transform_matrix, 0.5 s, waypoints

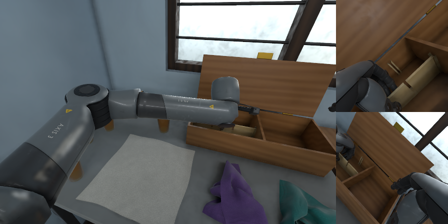R 529 -320 227, -1 0 -100, 99 17 -1, 96, tips 17 -13 122, 29 106 123, 6 107 125, -18 107 121. L 649 -48 61, 4 0 -100, -99 16 -4, 21, tips 17 -28 123, 25 -66 125, 6 -65 125, -14 -65 121. Base. Head 17 34. Camera 135 26 440, 79 24 -56, 30 -96 0
right matrix: -0.170 0.985 -0.009 0.529 0.985 0.170 0.003 -0.320 0.004 -0.008 -1.000 0.227; gripper: 0.096; thumb: 0.017 -0.013 0.122; index: 0.029 0.106 0.123; middle: 0.006 0.107 0.125; ring: -0.018 0.107 0.121
left matrix: -0.157 -0.987 0.039 0.649 -0.988 0.157 0.001 -0.048 -0.007 -0.039 -0.999 0.061; gripper: 0.021; thumb: 0.017 -0.028 0.123; index: 0.025 -0.066 0.125; middle: 0.006 -0.065 0.125; ring: -0.014 -0.065 0.121
base: 0.000 0.000 0.000
head: 0.301 0.600

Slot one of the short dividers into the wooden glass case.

left matrix: -0.157 -0.987 0.039 0.647 -0.988 0.157 0.001 -0.033 -0.007 -0.039 -0.999 0.116; thumb: 0.017 -0.029 0.123; ring: -0.014 -0.066 0.121
